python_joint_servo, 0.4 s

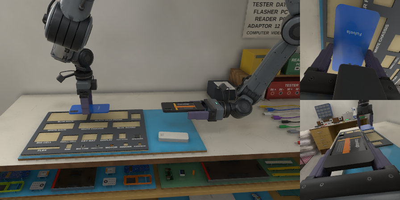R joints -12 17 -35 48 -55 52 139, 154 -36 99, 37 93 0, 93 -37 0, 77. L joints 8 23 -16 71 -57 -59 -45, 401 291 74, 0 -1 -100, -93 37 0, 76. Torso joints 692. Base. Camera -499 472 499, 81 -42 -40, -46 -89 1
right.servo_j([-0.217, 0.301, -0.603, 0.842, -0.968, 0.906, 2.429])
right.gripper.move(0.077)
left.servo_j([0.133, 0.408, -0.278, 1.240, -0.996, -1.037, -0.781])
left.gripper.move(0.076)
torso.move(0.692)
base.move(0.000, 0.000, 0.000)

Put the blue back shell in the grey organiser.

right.servo_j([-0.216, 0.302, -0.605, 0.841, -0.969, 0.910, 2.428])
right.gripper.move(0.063)
left.servo_j([0.365, 0.425, -0.354, 0.809, -0.839, -0.843, -1.042])
left.gripper.move(0.068)
